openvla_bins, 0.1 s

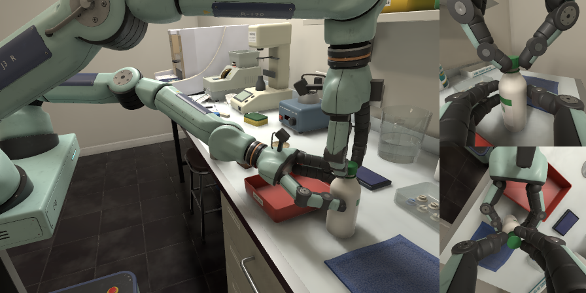R 228 29 501, 17 88 45, 59 -45 67, 15, tips 0 -20 175, 15 11 177, -15 24 179. L 235 91 533, 78 38 -50, -62 36 -70, 45, tips 0 35 176, 15 -33 177, -15 -33 177. Camera 401, -6 -91 -41

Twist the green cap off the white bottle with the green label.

128 128 127 123 100 114 0 128 128 128 128 128 128 128 128 128 128 128 128 128 128 128 51 128 128 128 128 128 128 128 128 128
